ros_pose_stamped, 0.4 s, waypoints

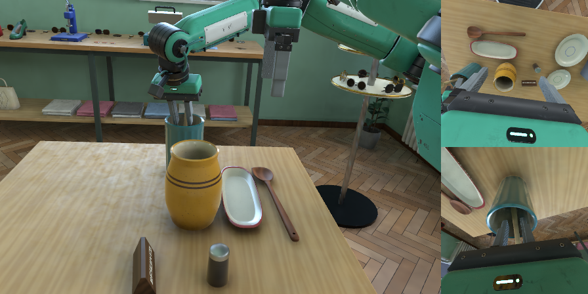R 706 -192 153, -12 -29 -95, 98 -19 -7, 26. L 531 38 325, 0 0 -100, 0 100 0, 110. Camera 638 636 474, -4 -90 -43, -100 1 6
right_pose: {position: {x: 0.7062, y: -0.1922, z: 0.1530}, orientation: {x: 0.758, y: 0.633, z: -0.143, w: 0.073}}
right_gripper: {position: 0.0258}
left_pose: {position: {x: 0.5312, y: 0.0381, z: 0.3249}, orientation: {x: 0.000, y: -1.000, z: -0.001, w: 0.001}}
left_gripper: {position: 0.1100}

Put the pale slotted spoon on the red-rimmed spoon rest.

right_pose: {position: {x: 0.7012, y: -0.2044, z: 0.1131}, orientation: {x: 0.758, y: 0.633, z: -0.143, w: 0.073}}
left_pose: {position: {x: 0.5312, y: 0.0383, z: 0.3251}, orientation: {x: 0.000, y: -1.000, z: 0.000, w: 0.000}}
